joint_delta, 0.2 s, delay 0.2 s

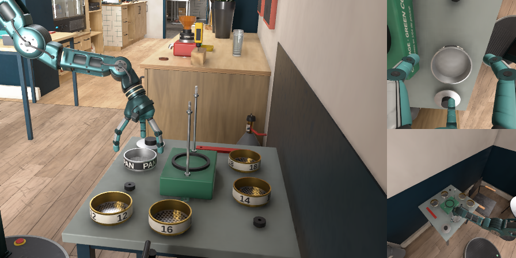R joints -25 24 57 -29 -50 -132, 529 169 79, 0 0 -100, -98 17 0, 140, tips 0 -79 153, 67 39 152, -68 39 153. Torso joints 812. Base. Camera 1059 -814 561, -31 88 -36, 94 35 4

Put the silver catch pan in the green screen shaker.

R503518411464565548486t500506500i493496500m507496500
